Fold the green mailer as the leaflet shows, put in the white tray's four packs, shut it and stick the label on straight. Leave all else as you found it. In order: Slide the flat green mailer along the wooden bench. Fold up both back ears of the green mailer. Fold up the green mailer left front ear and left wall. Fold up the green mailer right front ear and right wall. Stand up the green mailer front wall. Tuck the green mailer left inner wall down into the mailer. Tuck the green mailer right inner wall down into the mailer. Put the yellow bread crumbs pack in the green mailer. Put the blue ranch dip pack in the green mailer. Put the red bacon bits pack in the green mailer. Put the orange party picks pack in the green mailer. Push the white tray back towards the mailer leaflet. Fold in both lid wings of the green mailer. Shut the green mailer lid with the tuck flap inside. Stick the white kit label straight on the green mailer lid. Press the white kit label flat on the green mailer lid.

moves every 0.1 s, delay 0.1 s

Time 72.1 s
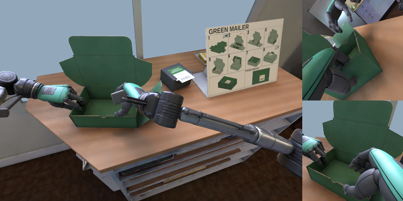C547 R469585325437577510486476596042t515518625i521575626m503575625r487576621l473577610e585575278 L425608340540591514408539507003t513461622i523443624m503443624r489457556l478458551e390576257 E500542

hold
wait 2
Rt500497500i500505501m501502500r500499500
Rt500488501i501514501m501510501r500488495l501494499
Rt500477500i502524500m502521501r502468475l504474490 Lt504476490m501519488
Rt500475498i502523498m502526500r502467456l506464472
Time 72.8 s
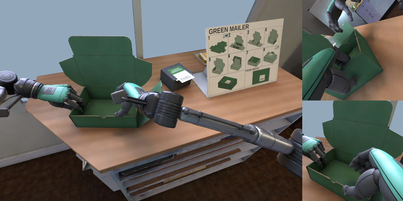C547 R469585325437577510486476596058t515511625i522585627m504581626r487567618l473572609e585575278 L425608340540591514408539506003t514461622i524443624m504443624r489457556l478458551e390576257 E500542

Rt500482497i502513498m502521498r503482458l506471459
Ri501507498m501511498r501495475l502489466
Rm500504499l501499482
Rr500500498l500502493
Rt500499500r500500498l500501496
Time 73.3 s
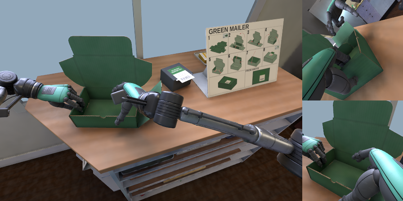C547 R469585325437577510486476596096t515489623i524605624m506606625r490539570l479538564e585575278 L425608340540591514408539506003t514461622i524443624m504443624r489457556l478458551e390576257 E500542

Rr500500498
Rr500501496l500500498
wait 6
Li496518491m501519487
hold
hold
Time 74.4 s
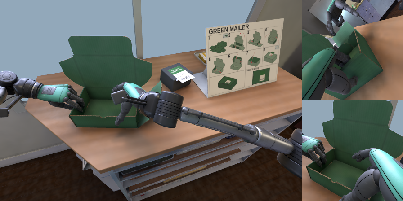C547 R469585325437577510486476596096t515487623i524606624m506606625r490540566l479539560e585575278 L425608340540591514408539506003t513461622i519443624m504443624r490457556l478458551e390576257 E500542

R500500501
hold
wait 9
Li503519491
hold
hold
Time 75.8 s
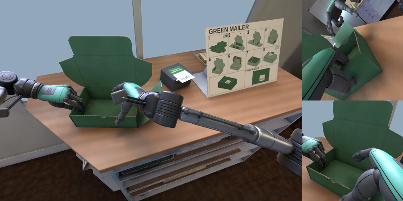C547 R469585325437577510486476596096t515487623i524606624m506606625r490540566l479539560e585575278 L425608340540591514408539507003t514461622i523443624m505443624r489457556l478458551e390576257 E500542

Li497517492m500520487
hold
hold
hold
hold
hold
Li499518491m498520486
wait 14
Lt505476490m498521485
hold
hold
hold
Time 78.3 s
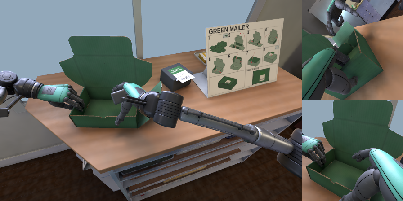C547 R469585325437577510486476596096t515487623i524606624m506606625r490540566l479539560e585575278 L425608340540591514408539507003t514461622i521443624m505443624r490457556l478458551e390576257 E500542

L501507498
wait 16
R502498502501499500500t500503501i500499501m500498501
R517491510506495500500t500512502i500490502m500493501
R533484519511491500500t500517501i500485501m500487500
R541480521513489501500t500514501i500490500m500489500
R543480518514489501500t500511500i500496498m500489500e543468481
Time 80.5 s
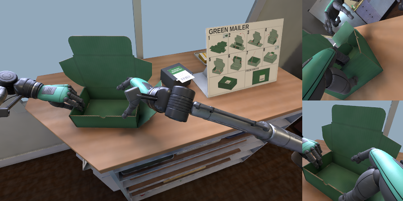C547 R479580330436576513477466591078t515502624i524592627m506596625r490540566l479539560e598568274 L425608340540591514408539507003t514461622i521443624m505443624r490457556l478458551e390576257 E500542

R543483515515489501500i500495499m500488500e540466478
R543487512515490501500t500506500i500489500m500488500e536467475
R543494509515490501500t500505500i500495500m500495500
R542500506515490501500i500495500m500497500
R541507504515491502500i500499500m500498500
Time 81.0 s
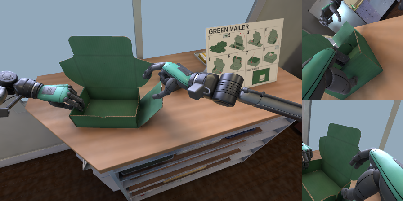C547 R502574337432571521461442571056t515512625i524583626m506582626r490540566l479539560e616549261 L425608340540591514408539507003t514461622i521443624m505443624r490457556l478458551e390576257 E500542

R539515502515491502500t500510499i500494500m500493499r500500498l500500498
R534525499515491502500t500501500i500499500m500498500r500499500l501500500
R527533496515490502500t500498500i500499500m500502500r500500501
R518540494515490501500i500501500l500500501
R508542494515490501500m500502500
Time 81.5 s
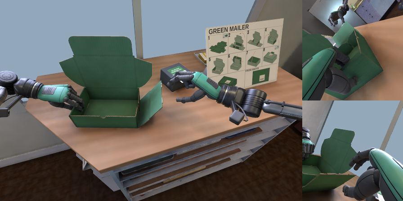C547 R521586337426561529454423544050t515515624i524580626m506579625r490540566l479539559e619545257 L425608340540591514408539507003t514461622i521443624m505443624r490457556l478458551e390576257 E500542

R494539494515490501500
R484533495514491501500
R487519497508494501500
hold
R499500500
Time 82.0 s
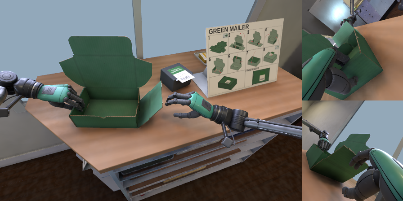C547 R517601334420553530451415519052t515513624i524580626m506580625r490540566l479539560e614554263 L425608340540591514408539507003t514461622i521443624m505443624r490457556l478458551e390576257 E500542

R499500500500500499500 Li499517492m499520486
hold
R497499502
R485500507500499499500
R471500512500497498500
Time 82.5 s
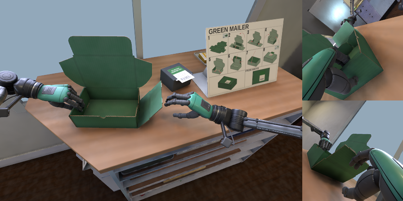C547 R517602335421553530450415519052t515513624i524580626m506580625r490540566l479539560e613554263 L425608340540591514408539507003t514461622i522443624m506443624r489457556l478458551e390576257 E500542

R463497511499495497500e481500526
R462493507498493496500
R463492505499493495500
R463492504499493495500
R465492504498492494500
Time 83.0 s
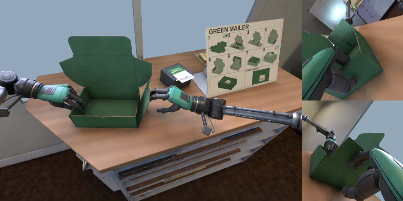C547 R496599339422559520443419514052t515513624i524580626m506580625r490540566l479539560e601553279 L425608340540591514408539506003t514461622i522443624m506443624r489457556l478458551e390576257 E500542

R469493503498492492500
R473494502498492489500
R476496500498492486500i501507501
R484499500498494484500i501506500
R491502501499497482500i501504500
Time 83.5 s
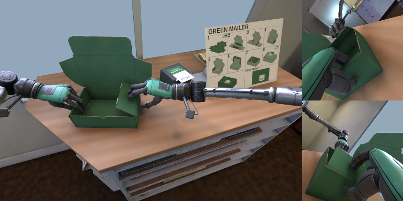C547 R482597339433574506427432507052t515513624i524580626m506580625r490540566l479539560e590540290 L425608340540591514408539507003t514461622i522443624m506443624r489457556l478458551e390576257 E500542

R493502500499498482500i500501500
R494503500499498482500i500499500
R494505500499498482500i500498500
R494506500499499482500
R494508500499498482500
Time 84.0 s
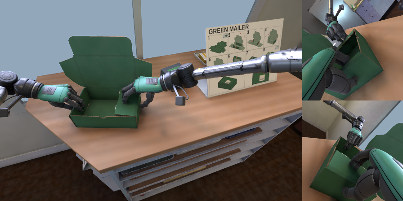C547 R480599339460592503408460505052t515513624i524581625m506580625r490540566l479539560e577521295 L425608340540591514408539507003t514461622i522443624m506443624r489457556l478458551e390576257 E500542

R494509500499498482500m501501501
R495510500499498482500
R496510500499498484500
R497507500500499490500
hold
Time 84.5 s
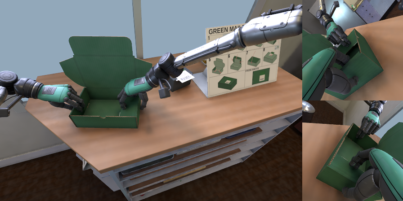C547 R480604339488599500401488502053t515513624i524581625m507581626r490540566l479539560e560510297 L425608340540591514408539507003t514461622i522443624m506443624r489457556l478458551e390576257 E500542

hold
R500501501500500499500t500503500m499499500e502503501
R500502501500500498500t500505500e500501500
R500502501500500497500t500505500e497500500
Rt500504500e498500500
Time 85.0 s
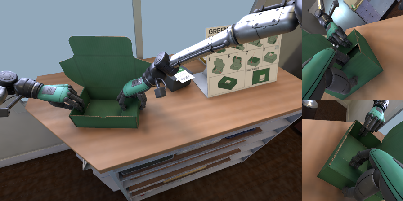C547 R479605339493600500400493502050t515517624i524580625m506582626r490540566l479539560e557509297 L425608340540591514408539507003t514461622i522443624m506443624r489457556l478458551e390576257 E500542

R500501500t500504500
R501501500t500499500e504503501
R502501500t500506499i499496500m500495499r500500499l500500499e506504501
R502501500m500495499r500500498l500500498e506504501
R502502500t500506499r500500497e505504501
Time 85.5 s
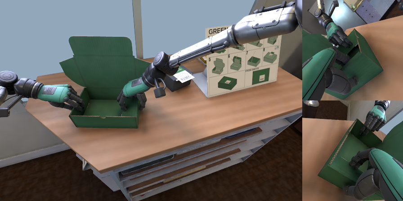C547 R480605339494600501400494502047t515519624i524580625m506582626r490540566l478539559e558510297 L425608340540591514408539507003t514461622i522443624m506443624r489457556l478458551e390576257 E500542

R502501501i500495499m500495499e504502500
R503501500l501500499e505504501
hold
R503500501t501503500i500495500
R503500501m500496500e506503500
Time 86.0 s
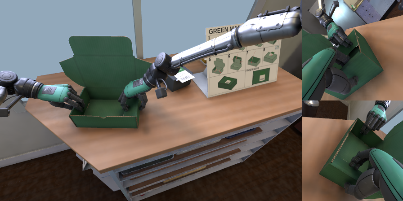C547 R481606339494600500400494502040t515524624i524578625m506579625r490540563l479539557e561512297 L425608340540591514408539507003t514461622i522443624m506443624r489457556l478458551e390576257 E500542

R503500500i499495500m500495500e508506501 Lt506476490i498516492
R503501500500500501500t500502500i499494499m500495499e506503500
R503501500t500503500e504502500
R503500501m500495499
R503500501
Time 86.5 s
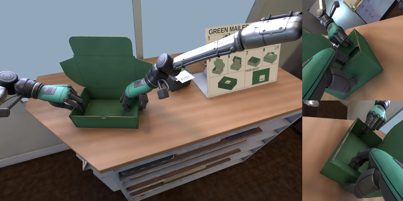C547 R482606339494600501400494502035t515527624i524577625m506577625r490540563l479539557e564513297 L425608340540591514408539507003t515461622i523442624m506442624r489457556l478458551e390576257 E500542

R503499500t500502500i500495500
Rm500495499
Ri500494499
Rt500502499i499494499m500494499
Ri499494499
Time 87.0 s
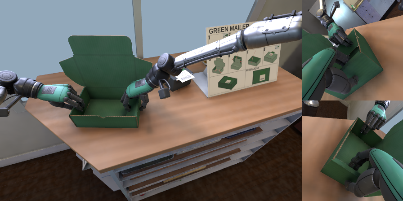C547 R483606339494600501400494502032t516529624i524576625m507576625r490540563l479539557e564513297 L425608340540591514408539507003t515460622i523442624m506442624r489457556l478458551e390576257 E500542

hold
R501499501
hold
hold
R502499501
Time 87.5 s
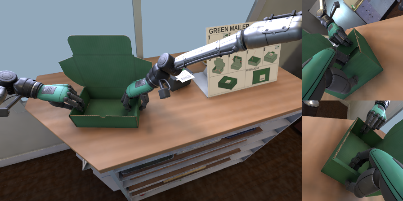C547 R483606339494600500400494502030t516530623i524575625m507575625r490540563l479539557e564513297 L425608340540591514408539507003t515460622i523442624m506442624r489457556l478458551e390576257 E500542

hold
R502500500
R502500500
R503499501
R503499501
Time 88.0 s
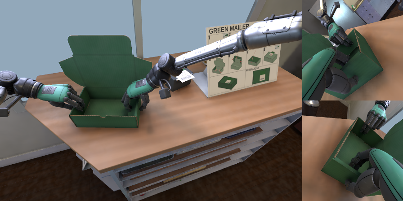C547 R483606339494600501400494502029t516530623i524575625m507575625r490540563l479539557e565513297 L425608340540591514408539507003t515460622i523442624m506442624r489457556l478458551e390576257 E500542

hold
hold
hold
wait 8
R502499501500500501500
R502499501500500502500
